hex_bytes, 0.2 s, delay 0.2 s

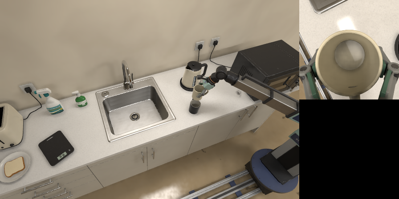R 351 1053 897, -50 87 2, 4 0 100, 77. Base. Camera 1246, 0 79 62, 100 0 0

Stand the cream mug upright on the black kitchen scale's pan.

8008008008008008004C7A0E7D47F9
